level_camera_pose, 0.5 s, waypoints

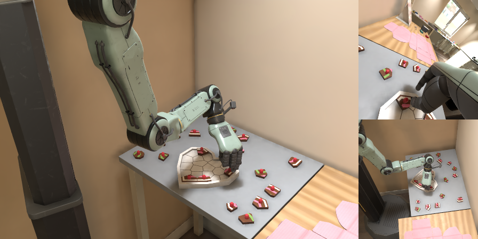R 154 848 1074, 0 100 0, 44 0 -90, 10, tips 19 36 149, 21 77 150, 8 52 89, -13 49 79. Camera 1719, -2 52 86, 100 4 0
R538712519500600500544500410010t500500500i500500500m500500500r500500500

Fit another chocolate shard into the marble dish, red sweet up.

R532715481500600500527500404010t500501500i500499500
